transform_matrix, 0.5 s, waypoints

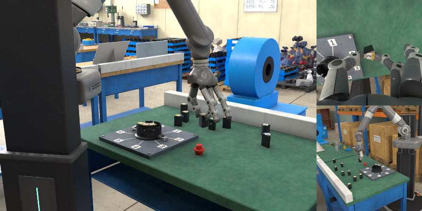R 294 -449 133, -5 -7 -100, -69 -72 9, 27, tips 0 -26 175, 30 101 173, 0 24 177, -30 100 174. Base. Camera -995 -504 512, 95 17 -26, 17 -98 -1
matrix: 0.726 -0.686 -0.055 0.294 -0.688 -0.722 -0.072 -0.449 0.010 0.090 -0.996 0.133; gripper: 0.027; thumb: 0.000 -0.026 0.175; index: 0.030 0.101 0.173; middle: 0.000 0.024 0.177; ring: -0.030 0.100 0.174
base: 0.000 0.000 0.000

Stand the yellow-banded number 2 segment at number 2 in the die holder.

matrix: 0.942 -0.335 -0.026 0.314 -0.336 -0.938 -0.082 -0.314 0.003 0.086 -0.996 0.148; gripper: 0.012; thumb: 0.000 -0.015 0.172; index: 0.030 0.094 0.177; middle: 0.000 0.008 0.172; ring: -0.030 0.094 0.176
